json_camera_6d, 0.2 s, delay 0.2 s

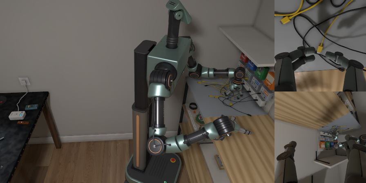R 512 176 1110, 58 11 81, -71 -42 57, 126, tips 0 -75 146, 12 74 147, -12 74 147. L 743 61 1656, 0 84 55, 100 5 -8, 24, tips 0 21 130, 12 -20 130, -12 -20 131. Base. Camera 1096, 0 -80 -60
{"right": {"position": [0.512, 0.176, 1.110], "rotation": [-0.404, 0.900, 0.166, -0.708, -0.422, 0.566], "gripper": 0.126, "thumb": [0.000, -0.075, 0.146], "index": [0.012, 0.074, 0.147], "middle": [-0.012, 0.074, 0.147]}, "left": {"position": [0.743, 0.061, 1.656], "rotation": [0.099, -0.545, 0.833, 0.995, 0.055, -0.082], "gripper": 0.024, "thumb": [0.000, 0.021, 0.130], "index": [0.012, -0.020, 0.130], "middle": [-0.012, -0.020, 0.131]}, "base": [0.000, 0.000, 0.000]}

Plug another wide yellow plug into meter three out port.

{"right": {"position": [0.512, 0.176, 1.110], "rotation": [-0.404, 0.899, 0.167, -0.708, -0.423, 0.566], "gripper": 0.126, "thumb": [0.000, -0.075, 0.146], "index": [0.012, 0.074, 0.147], "middle": [-0.012, 0.074, 0.147]}, "left": {"position": [0.742, 0.070, 1.664], "rotation": [0.105, -0.546, 0.831, 0.994, 0.060, -0.087], "gripper": 0.024, "thumb": [0.000, 0.021, 0.130], "index": [0.012, -0.020, 0.130], "middle": [-0.012, -0.020, 0.131]}, "base": [0.000, 0.000, 0.000]}
